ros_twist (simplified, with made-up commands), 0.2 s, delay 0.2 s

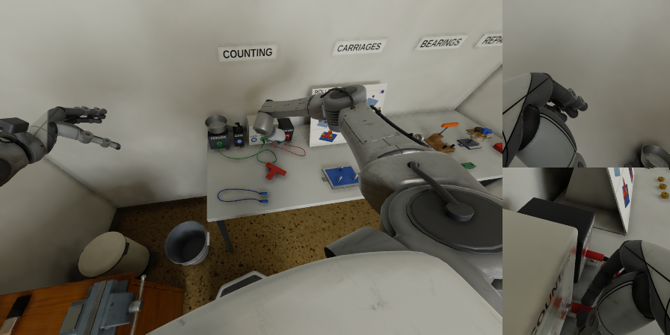R 739 -405 38, 44 1 -90, -26 -96 -14, 0, tips 18 39 122, 19 61 123, 7 49 68, -11 47 60. L 617 199 388, 36 -69 -63, -93 -27 -24, 104, tips 9 10 133, 25 -112 135, 7 -113 135, -11 -113 131. Base. Camera 127 -28 677, 58 -23 -78, -37 -93 0

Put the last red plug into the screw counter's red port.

right_twist: {linear: {x: 0.013, y: -0.003, z: 0.000}, angular: {x: 0.00, y: 0.00, z: 0.00}}
right_gripper: {position: 0.000}
right_thumb: {thumb_x: 0.008, thumb_y: 0.045, thumb_z: -0.025}
right_index: {index_x: 0.009, index_y: -0.043, index_z: -0.028}
right_middle: {middle_x: 0.000, middle_y: 0.000, middle_z: 0.000}
right_ring: {ring_x: 0.000, ring_y: -0.005, ring_z: 0.005}
left_twist: {linear: {x: 0.000, y: 0.000, z: 0.000}, angular: {x: 0.00, y: 0.00, z: 0.00}}
left_gripper: {position: 0.104}
left_thumb: {thumb_x: 0.000, thumb_y: 0.000, thumb_z: 0.000}
left_index: {index_x: 0.000, index_y: 0.000, index_z: 0.000}
left_middle: {middle_x: 0.000, middle_y: 0.000, middle_z: 0.000}
left_ring: {ring_x: 0.000, ring_y: 0.000, ring_z: 0.000}
cmd_vel: {linear: {x: 0.000, y: 0.000}, angular: {z: 0.00}}
